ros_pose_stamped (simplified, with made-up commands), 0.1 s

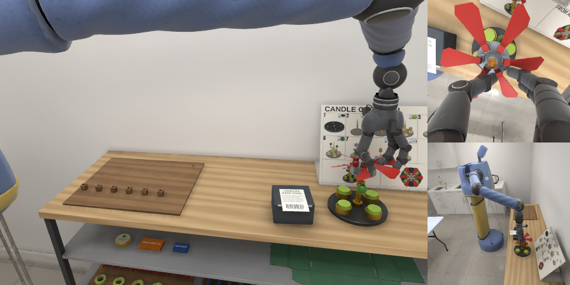R 825 -749 184, 2 -4 -100, 56 -83 4, 30, tips 0 -12 176, 15 25 177, -15 54 178. Base. Camera -92 -703 638, 80 43 -41, 45 -89 -5
pose: {position: {x: 0.8248, y: -0.7491, z: 0.1845}, orientation: {x: 0.956, y: 0.292, z: 0.003, w: 0.020}}
gripper: {position: 0.0296}
thumb: {thumb_x: 0.0000, thumb_y: -0.0124, thumb_z: 0.1759}
index: {index_x: 0.0152, index_y: 0.0249, index_z: 0.1771}
middle: {middle_x: -0.0152, middle_y: 0.0544, middle_z: 0.1784}
base: {forward: 0.0000, left: 0.0000, turn_left: 0.000}

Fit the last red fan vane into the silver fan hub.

pose: {position: {x: 0.8235, y: -0.7514, z: 0.1901}, orientation: {x: 0.956, y: 0.292, z: 0.003, w: 0.021}}
gripper: {position: 0.0317}
thumb: {thumb_x: 0.0000, thumb_y: -0.0149, thumb_z: 0.1768}
index: {index_x: 0.0152, index_y: 0.0255, index_z: 0.1773}
middle: {middle_x: -0.0152, middle_y: 0.0542, middle_z: 0.1780}
